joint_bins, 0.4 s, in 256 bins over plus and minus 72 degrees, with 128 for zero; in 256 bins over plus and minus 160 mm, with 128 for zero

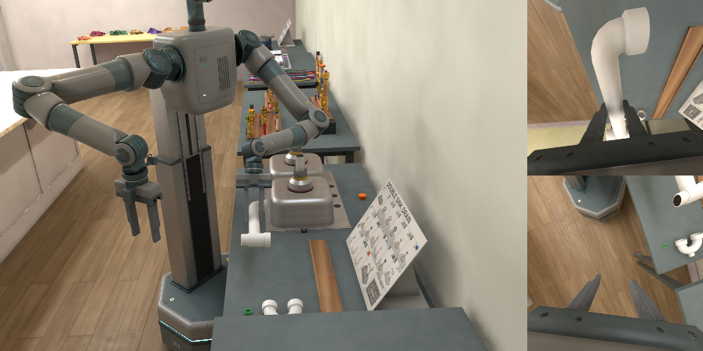R joints 42 93 -63 113 -96 69 101, 393 -588 288, 0 0 -100, 99 17 0, 67. L joints 49 9 -94 107 22 -69 56, 448 -186 159, 34 -45 -82, 75 66 -6, 35. Torso joints 849. Base. Camera 1405 -1238 984, -59 69 -42, 77 64 -4

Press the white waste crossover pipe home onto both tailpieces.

128 128 128 128 128 128 128 134 128 155 138 153 143 144 131 51 128 128 128 128
